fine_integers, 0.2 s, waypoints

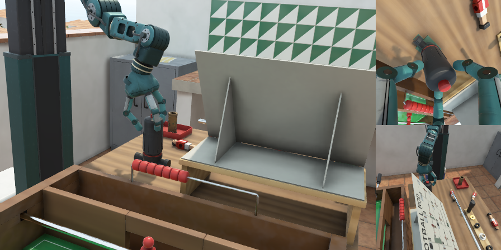R 590 -79 141, 25 16 -95, 81 50 30, 64, tips 0 -40 152, 35 20 152, -35 20 153. Camera 1301 -855 480, -57 76 -31, 79 61 6
58970,-7925,14070,14442,25971,4012,6365,0,-4015,15202,3464,2000,15196,-3483,2011,15276

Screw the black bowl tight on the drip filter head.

59126,-7801,14070,7247,29503,4418,6376,0,-3930,15196,3466,2043,15196,-3456,1995,15288
